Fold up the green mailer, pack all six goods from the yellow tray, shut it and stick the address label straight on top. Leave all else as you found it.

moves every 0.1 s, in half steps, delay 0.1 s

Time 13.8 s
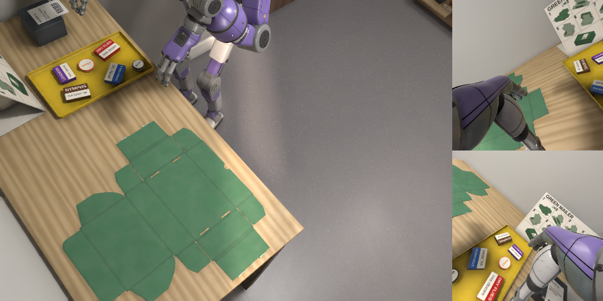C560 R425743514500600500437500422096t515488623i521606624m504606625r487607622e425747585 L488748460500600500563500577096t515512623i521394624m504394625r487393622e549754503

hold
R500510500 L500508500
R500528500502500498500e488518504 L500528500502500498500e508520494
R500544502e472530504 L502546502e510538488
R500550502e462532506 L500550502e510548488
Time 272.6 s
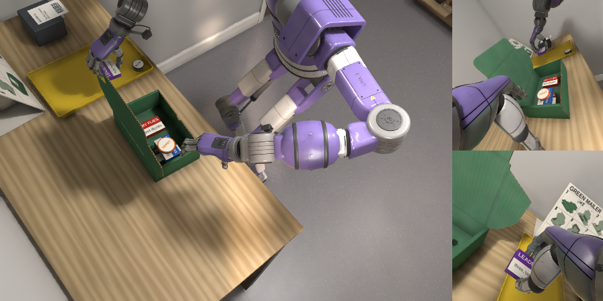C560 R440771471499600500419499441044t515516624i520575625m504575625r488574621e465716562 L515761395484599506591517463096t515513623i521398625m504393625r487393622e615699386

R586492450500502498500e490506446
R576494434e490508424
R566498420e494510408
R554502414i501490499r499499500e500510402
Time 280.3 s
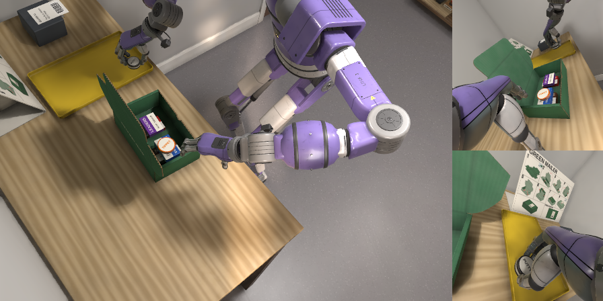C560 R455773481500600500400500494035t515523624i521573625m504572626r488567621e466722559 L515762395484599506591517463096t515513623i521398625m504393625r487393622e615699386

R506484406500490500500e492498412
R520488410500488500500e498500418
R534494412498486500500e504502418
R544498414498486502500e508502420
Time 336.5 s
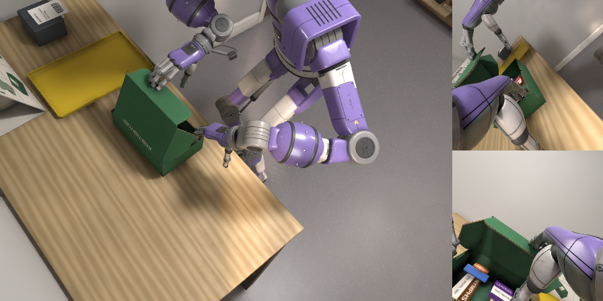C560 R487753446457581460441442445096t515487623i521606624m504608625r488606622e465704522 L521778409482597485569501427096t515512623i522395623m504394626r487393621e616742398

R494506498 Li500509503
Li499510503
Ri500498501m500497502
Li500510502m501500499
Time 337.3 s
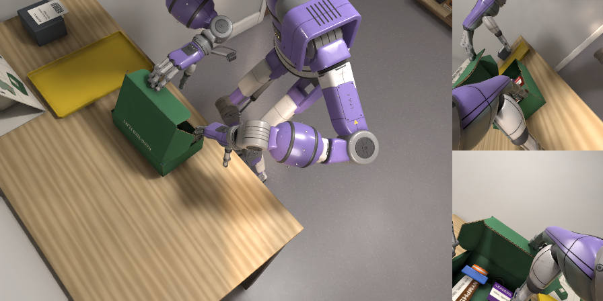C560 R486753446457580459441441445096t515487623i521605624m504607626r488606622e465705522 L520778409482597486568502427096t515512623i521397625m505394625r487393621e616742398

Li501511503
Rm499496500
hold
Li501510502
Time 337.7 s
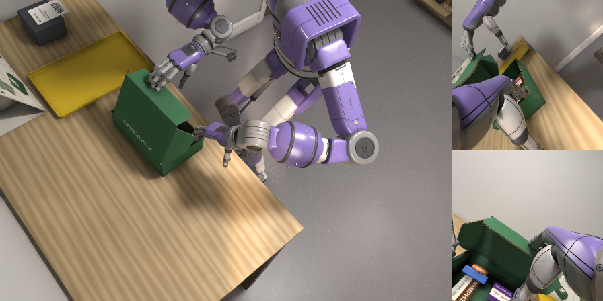C560 R486753446457581459441441445096t515487623i521605624m504606625r488606622e465705522 L520778409482597485569502427096t515512623i520398625m505394625r487393621e616742398

hold
Rm499497501
Ri500500499
Li501510502
hold
Ri500499500 Li502510502
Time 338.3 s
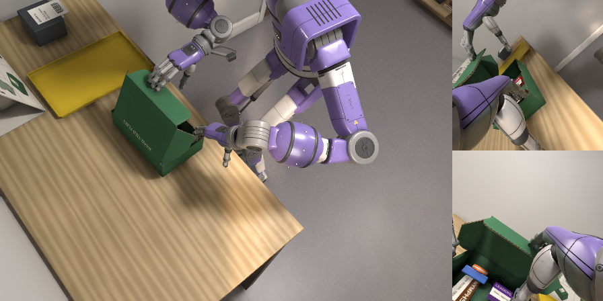C560 R486753446457581459441441445096t515487623i521605624m504606625r488606622e465705522 L520778409482597485569502427096t515512623i520398625m505394625r487393621e616742398

Ri500500501
hold
Ri500501500
hold
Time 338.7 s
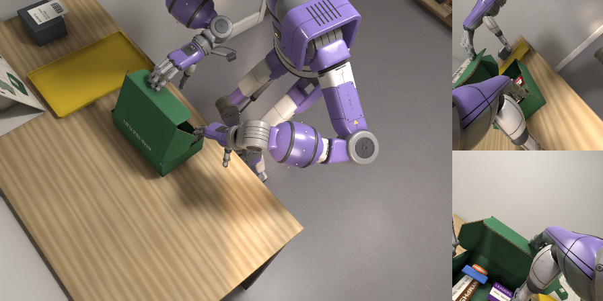C560 R486753446457581459441441445096t515487623i521606624m504606625r488606622e465705522 L520778409482597485569502427096t515512623i521398625m505394625r487393621e615742398

hold
Rm498497501
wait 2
Ri500503499
hold
R496506498502502500500
R488514492492502508500m500497501
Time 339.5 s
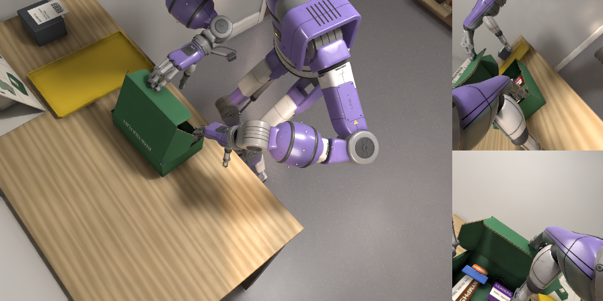C560 R486753446457581459441441445096t515487623i521606624m503606625r488606622e465705522 L520778409482597485569502427096t515512623i521398625m505394625r487393621e616742398

R480522484482502518500i500499500
R470524474480502522500m500497501
R462522466482500522500e506544496
R464520468488500516500e504548510
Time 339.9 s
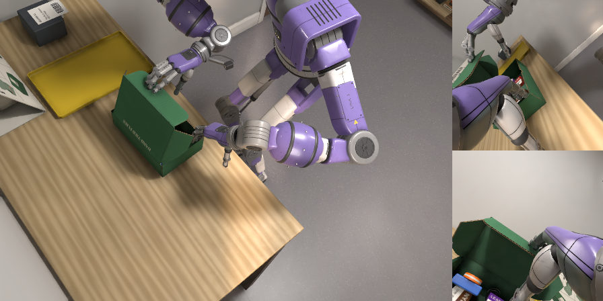C560 R483755442447569450449428453096t515487623i521605624m504607625r488606622e466710519 L520778409482597485569501427096t515512623i521398625m505394625r487393621e615742398

R470518474492500510500e504544514
R474516478494500506500e504530508
R474516478496500506500e504528506
R474518478496500506500e504532510
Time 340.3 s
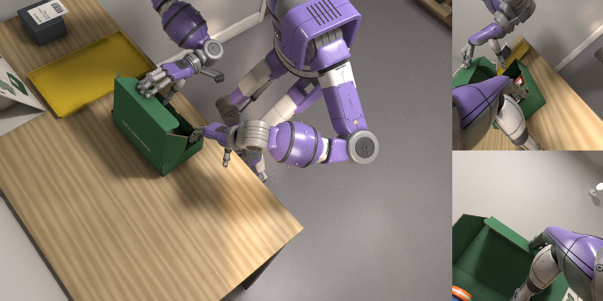C560 R477757437441558444457418461096t515487623i521605624m503608625r488606622e467718521 L520778409482597485569501427096t515512623i521398625m505394625r487393621e616742398

R472518478496502504500m501495501
R472518478498502504500i501501500m501494501
R474518478498500504500
R482516484500500502500m500493501
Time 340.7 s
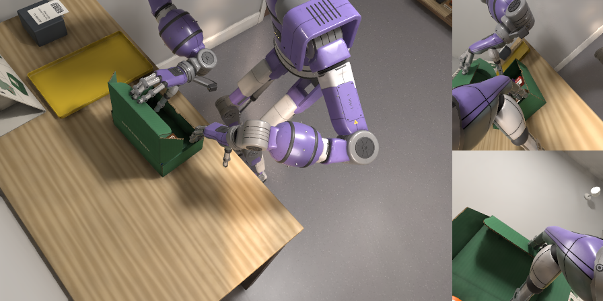C560 R472759432437552442462414465096t515487623i521606624m504609625r488606622e468724521 L520778409482597485569502427096t515512623i521398625m505394625r487393621e616742398

Rm500493501
Ri500499500m500492501
R496506498502500498500
Ri500499500m501492501
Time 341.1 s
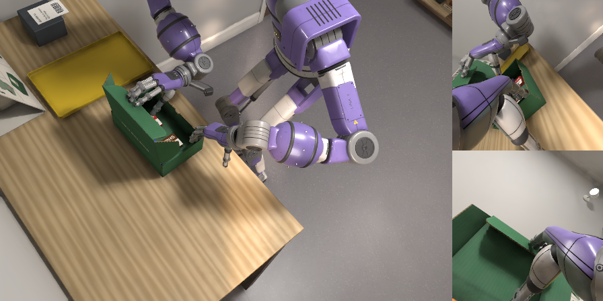C560 R470760430436550441463413466096t515487623i522607624m504608625r488606622e468725521 L520778409482597485569502427096t515512623i521398625m505394625r487393621e616742398

Rm501492501 Li501510502
hold
Ri500501499m500494501
hold
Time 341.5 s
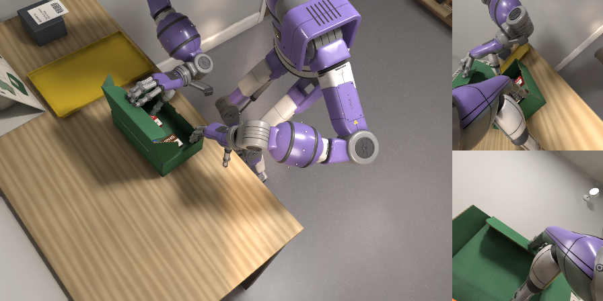C560 R470760430437549440463413467096t515487623i521604625m504605625r488606622e468725521 L520778409482597485569502427096t515512623i521398625m505394625r487393621e616742398

Ri500502499
Rm500495501
Ri500503498m500496501
hold
Ri500504498
Ri500504498m499496501
Ri500505497
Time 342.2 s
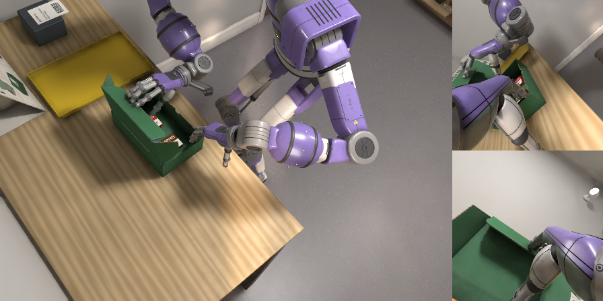C560 R470760430437550440463413466096t515487623i521604625m504605625r488606622e468725521 L520778409482597485569502427096t515512623i521398625m505394625r487393621e616742398

Rm499497501
Ri500506497 Li500511502
hold
Ri500504498m500496501 Li500511503
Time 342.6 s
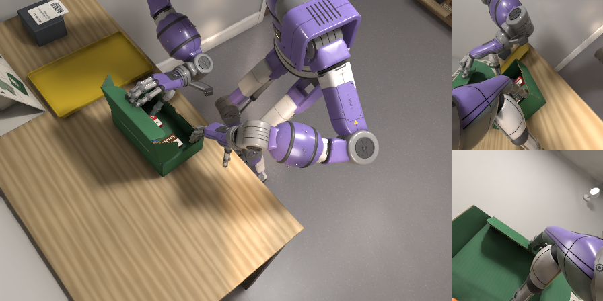C560 R470760430437550440463413466096t515487623i521606624m504606626r488606622e468725521 L520778409482597485569502427096t515512623i521398625m505394625r487393621e616742398

Ri500501500 Li501511503
Ri500499500 Li501509502
hold
Rm500495501
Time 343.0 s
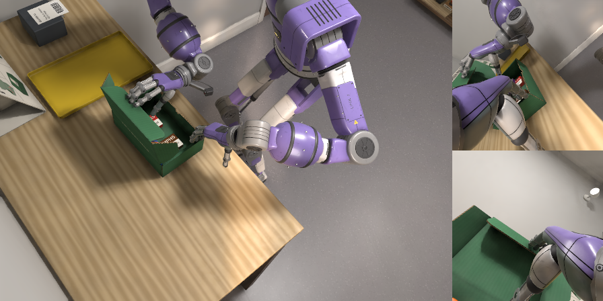C560 R470760430437550440463413466096t515487623i521606624m504607626r488606622e468725521 L520778409482597485569502427096t515512623i521400626m505394625r487393621e616742398

hold
hold
hold
Rm500495500
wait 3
Rm500495501
R504496504508502494500
R516478516516502484500
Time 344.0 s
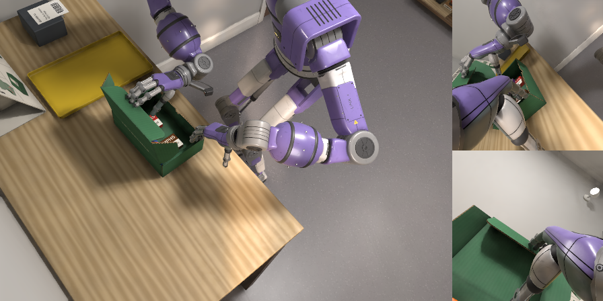C560 R470760430437550440463413466096t515487623i521606624m504606625r488606622e468725521 L520778409482597485569502427096t515512623i521400626m505394625r487393621e616742398

R526466524522502476500e486460516
R530464528524500472500e486454516 Li501509502
R528464526524500474500
R522462520526500474500m500498500
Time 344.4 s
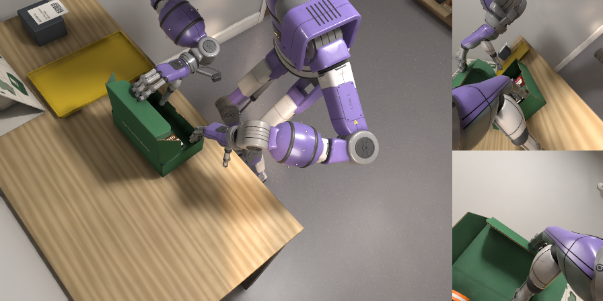C560 R476754435446567449450426455096t515487623i521606624m504604626r488606622e466717524 L520778409482597486569502427096t515512623i521400626m505394625r487393621e616742398

R516458514526500472500
R510456508526500472500m499500500e494448508
R502454502526500474500m499501500e496446506
R494448494526502474500m500503500e498446502
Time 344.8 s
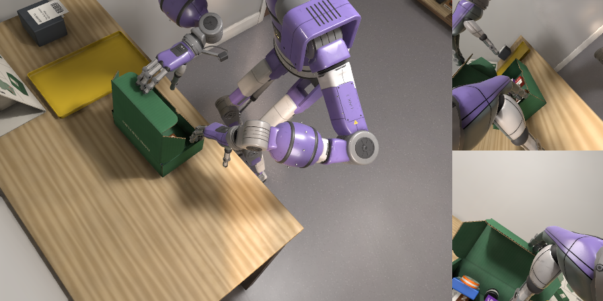C560 R480746439461585464438447443096t515487623i521606624m504603626r488606622e464708527 L520778409482597486569502427096t515512623i521400626m505394625r487393621e616742398

R492456492520500478500m500503500e500458502
R498480496e500480502
R500496498502500496500
hold
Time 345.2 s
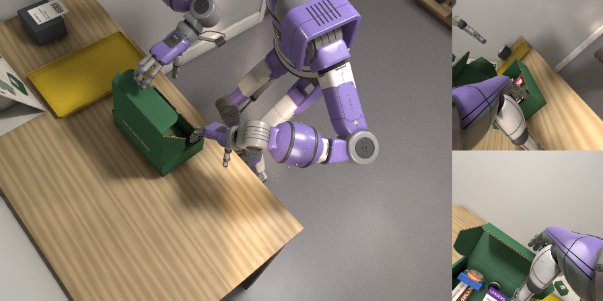C560 R479738439474593476431464436096t515487623i521606624m504606626r488606622e464699527 L520778409482597486569502427096t515512623i521400626m505394625r487393621e616742398

hold
hold
hold
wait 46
R482488502504486500500t500508502i500492502m500498500r500498500 L502464490
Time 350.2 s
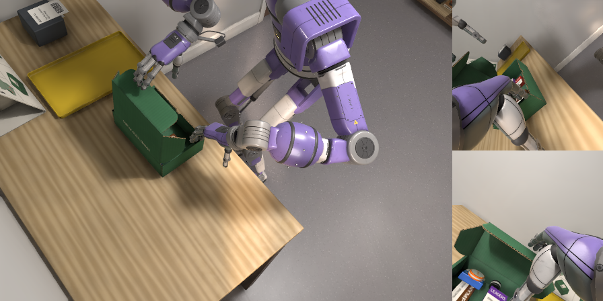C560 R480738439474594476431465436096t515487623i521606624m504606626r488606622e464699527 L520778409482597486569502427096t515512623i521400626m505394625r487393621e616742398

R466478502508472498500t500510502i500490502m500492500r500492500 L502422482500498496500
R460472504510468496500t500508501i500493501m500496500r500492500 L496400474504492498500i500495499
R460472506510468496500t500511502i500494501r500493500 L490400466508488498500i500488497e476458470
R458474504508468498500t499500500i500499500m500499500r500499500 L486402458510488496500i499488497e472452468
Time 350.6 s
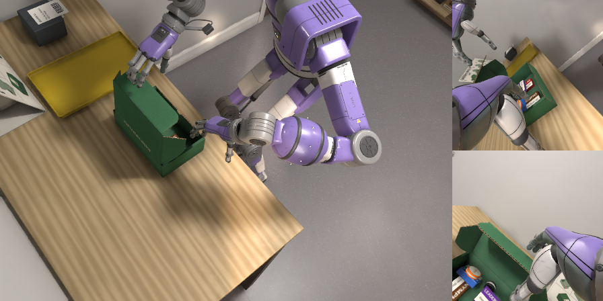C560 R473734440480596478444471422087t516497625i521596626m504600626r488599622e462697536 L520761405484598487571502430096t515512623i522404627m505394625r487393621e614736393

R454478504508468498500t499503500i500497500m500493500r500495500 L482406456510488496500t500491501i499500499m499504500r500503500e470440466
R450484502508472496500t500506499i500498500m500489500 L468426464508488498500t500485502i500510501m499510501r500509500e468438468
R446490502508474496500i500497499m500489499 L454442470506488500500t500484502i500514501m500513501r500512500
R438496502508472498500t500502500i500497500m500496500r500495500 L438454472506488500500t500492501i500510500m500513501r500512500e418514484
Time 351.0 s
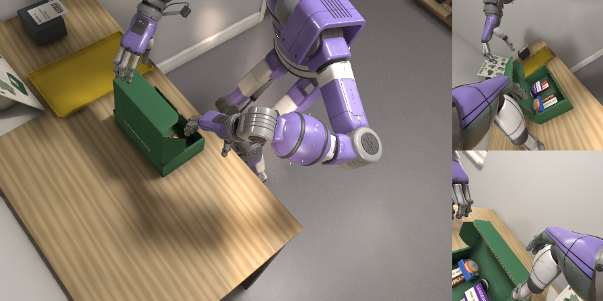C560 R463729440487597481463477410074t515503625i521593626m504592626r488594622e462693545 L515743396487599492578505437084t515502624i521404626m504400625r487399622e607724386

R428500502508470498500t500501500i500496500m500497500 L414464478508490500500t500495500i500503500m500510500r500510500e384538492
R420502502510468498500t500503500i500498500r500495500 L396470482508490500500i500502500m500505500r500505500
R420504500510468498500t500513499i500494500m500496499 L392470482506490500500t500498500m500500499r500503500
R420510492508468498500t500499500i500501500m500499500 L392472482506490500500t500489500i500508500m500502500
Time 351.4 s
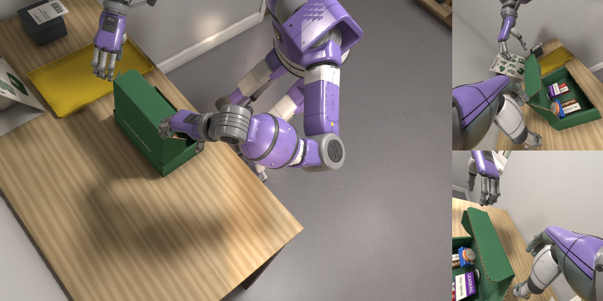C560 R447729441493599486485485402067t515507625i521589626m504588625r488589622e462694545 L496735392489599498582508444068t515494625i521411626m504412626r487410622e585728383

R422520480508470498500t500497500i500499500 L394478482506488500500t500499500i500499500m500501500
R438522480506476498500 L392488482508486500500t500493500i500502500m500504500
R470512490 L390504484508486500500t500505500i500497500m500499500
L414510490506488500500m500499500
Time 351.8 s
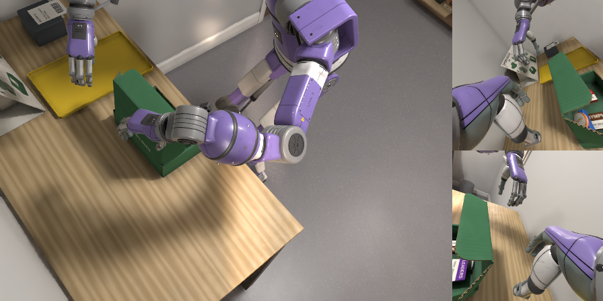C560 R433733437498599490504490401066t515507625i521587625m504587625r488588622e463699532 L472732388491600504587510452060t515489625i521414626m504414625r487411622e560725386

L462504498
R502498500500500502500 L492500498
hold
L500502498
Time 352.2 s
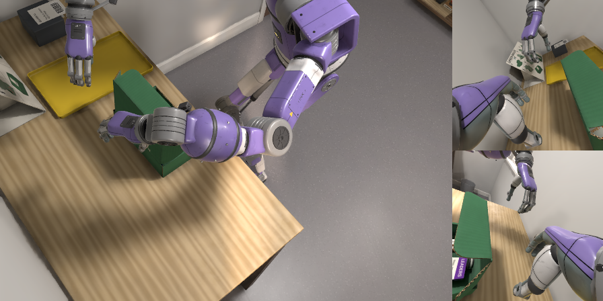C560 R433733437497599490504490401066t515506625i521587625m504587625r488588622e463699531 L464732387491599505589510455066t515493625i521413626m504412625r487411622e550722390

hold
R500500502
R504498502 L500500500
R504498502
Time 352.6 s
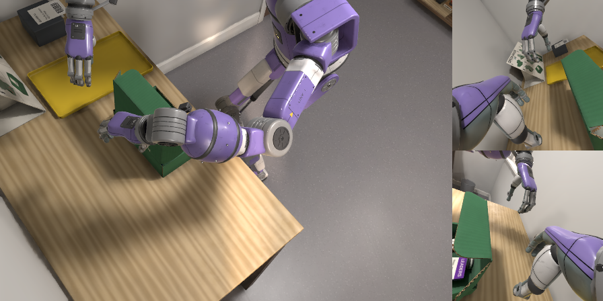C560 R433733438497599490504490401066t515506625i521587625m504587625r488588622e463699531 L464733387490599505589511455066t515493625i521413626m504412625r487411622e550723390

hold
hold
hold
B498496504
B495490510
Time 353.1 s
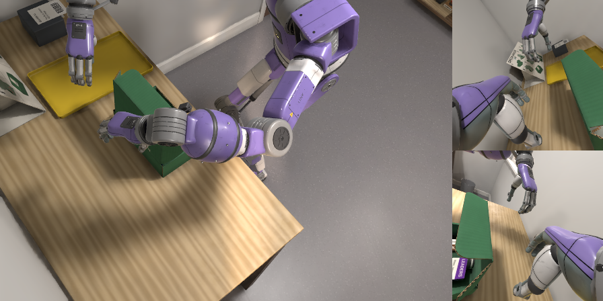C560 R433732438497599490504490401066t515506625i521587625m504587625r488588622e463699532 L464733387490599505589511455066t515493625i521413626m504412625r487411622e550723390

L500498504 B492482518
B490475525
B488471529
R500500502 B487469531
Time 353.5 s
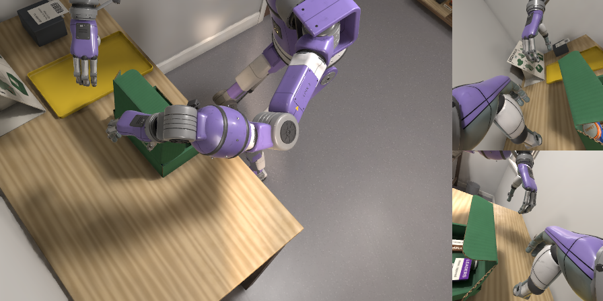C560 R437732438498599490509490401066t515506625i521587625m504587625r488588622e461699534 L470733389490599504591511460066t515493625i521413626m504412625r487411622e556723396

B486467533
B487470531
B488473528
B491478522
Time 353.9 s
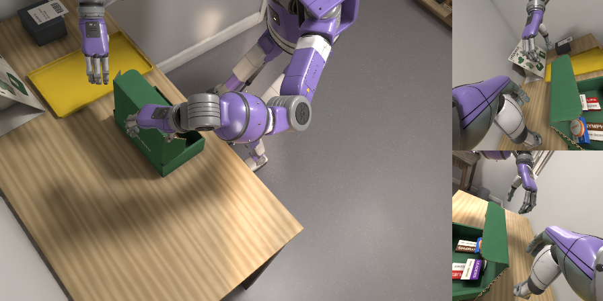C560 R443732440499599489518490402066t515506625i521587625m504587625r488588622e458699537 L481732394490599503594511469066t515493625i521413626m504412625r487411622e565723410

B494486515
B497494507
hold
hold
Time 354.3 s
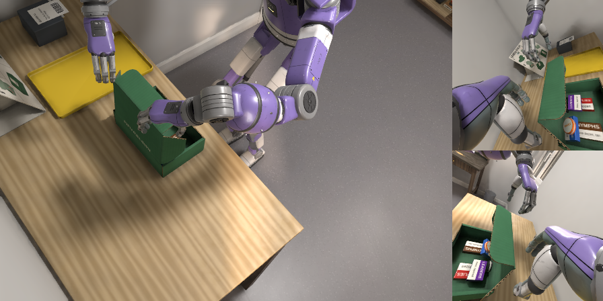C560 R446732441499599489523490403066t515506625i521587625m504587625r488588622e456699539 L486732397490599502596511474066t515493625i521413626m504412625r487411622e570723417

hold
hold
hold
hold
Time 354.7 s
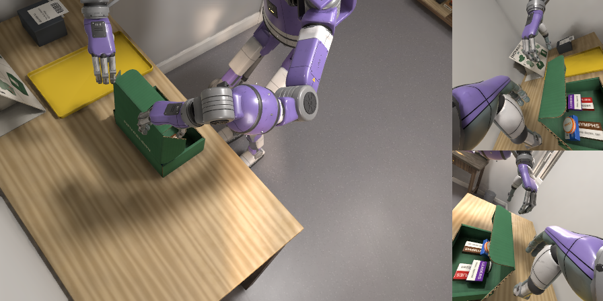C560 R446732441499599489523490403066t515506625i521587625m504587625r488588622e456699539 L486733397490599503596511474066t515493625i521413626m504412625r487411622e570723416

R500522498 L500522498
R500546498500498500500 L500546498500502500500
R500556498498498500500 L502556498
R500552498 L502552498500502502500
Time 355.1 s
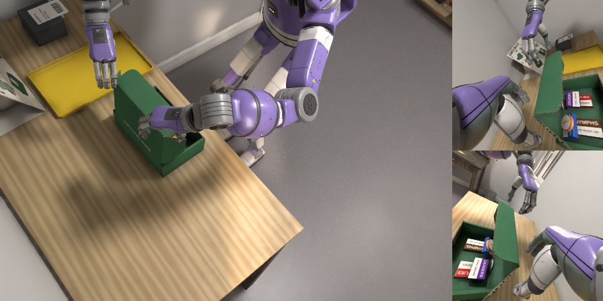C560 R446739441499599489524490403066t515506625i521587625m504587625r488588622e456702539 L486739397490599503596511473066t515493625i521413626m504412625r487411622e571725417

R502552500498498500500 L502552498498502502500
R504548500498500498500t500501500i500499500m500499500r500499500 L502548500500500502500t500499500i500501500m500503500r500503500
R514532502496510496500t500503500i500498500 L504532512504492504500t500498500i500500499m500501500
R524512508494518494500t500501500i500499500e490500534 L510512524508484508500t501488500i500505500m500504500
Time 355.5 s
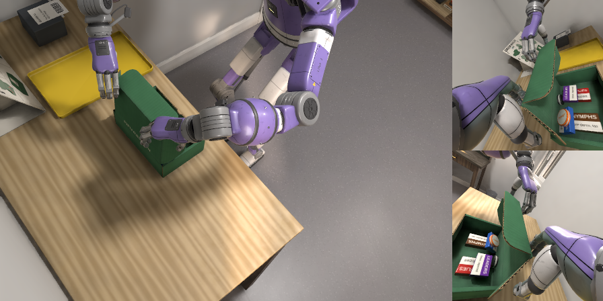C560 R447750440500599487523488404066t515507625i521587625m504587625r488587622e456709540 L486750397488599503595512473065t515493625i521413626m504413625r487413622e573731418

R528502508494522492500t500504500i500497500m500498500e490492534 L510502524508482506500t500499500i500502500m500501500
R524502506496524490500t500509500i500494500m500496500r500498500e492490524 L506504520506482504500t500494499i500504500m500504499r500501500
R520506502496526490500t500501500i500499500m500499500e494492522 L504506516506484504500t500505500i500499500m500500499
R518508500492526492500t501507500i500496500m500497500e496498520 L504506516506486506500t500503500i500500499m500501500r500501500
